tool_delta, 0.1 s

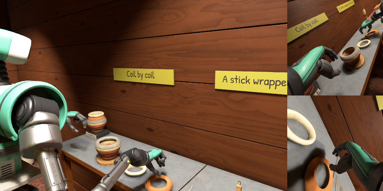R 52 522 866, 52 84 15, 30 -34 89, 36, tips 15 22 125, 24 72 126, 6 72 125, -10 41 66, -21 39 59. L -374 407 1125, 48 88 -1, -87 48 -13, 36, tips 15 -21 124, 24 -72 126, 7 -72 125, -10 -41 65, -21 -39 59. Base. Camera 584, -1 20 98, 100 4 0

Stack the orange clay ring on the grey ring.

R508497518500500500500t500500500i500500500m500499500r500500500l501500499 L500500500t500500500r500500500l500500500 B500500500
